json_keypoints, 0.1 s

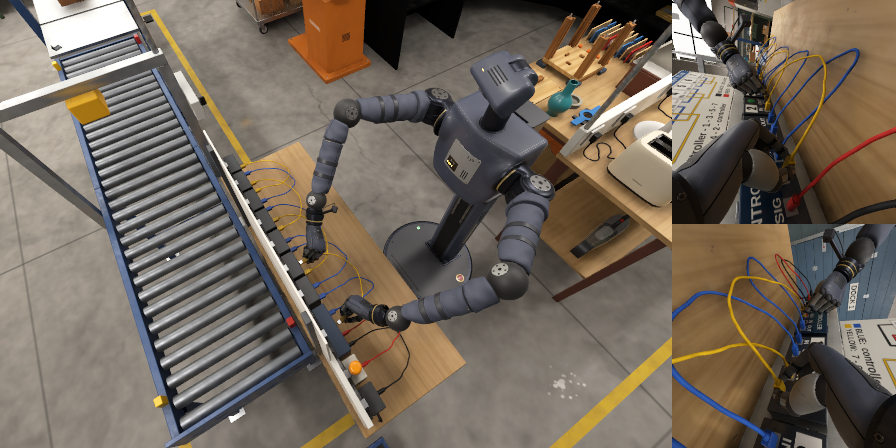R 705 -69 92, 64 2 -76, -1 100 2, 3, tips 15 35 124, 15 62 126, 7 45 63, -10 43 57, -22 41 52. L 698 189 92, 63 -6 -77, 3 100 -6, 1, tips 15 -35 124, 16 -59 125, 7 -44 64, -10 -43 57, -22 -41 52. Base. Camera 850 426 1227, -24 -43 -87, -86 51 -2
{"right": {"points": [627.6, -72.1, 183.6, 705.1, -81.0, 91.6, 704.7, -57.7, 92.1], "thumb": [15.0, 35.0, 124.5], "index": [15.2, 61.5, 126.3], "middle": [6.7, 45.1, 63.3], "ring": [-10.0, 43.1, 57.2], "little": [-21.7, 41.0, 51.9]}, "left": {"points": [622.1, 195.9, 185.4, 697.9, 199.3, 91.8, 697.3, 177.9, 93.0], "thumb": [15.3, -35.2, 124.2], "index": [15.7, -58.9, 125.4], "middle": [6.9, -44.3, 63.6], "ring": [-10.4, -42.6, 56.9], "little": [-21.7, -41.3, 51.8]}, "base": [0.0, 0.0, 0.000]}

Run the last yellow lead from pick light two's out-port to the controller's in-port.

{"right": {"points": [629.2, -76.3, 183.8, 707.0, -80.7, 92.0, 706.4, -60.7, 92.7], "thumb": [16.0, 43.3, 122.2], "index": [16.5, 52.7, 124.0], "middle": [6.7, 45.4, 63.2], "ring": [-10.0, 43.2, 57.0], "little": [-21.4, 40.9, 52.1]}, "left": {"points": [634.2, 204.9, 188.8, 705.3, 199.9, 91.7, 703.2, 180.1, 93.2], "thumb": [16.2, -42.5, 122.1], "index": [16.8, -52.1, 123.3], "middle": [6.9, -44.5, 63.5], "ring": [-10.5, -42.7, 56.9], "little": [-21.3, -41.3, 51.8]}, "base": [-0.1, 0.0, 0.000]}
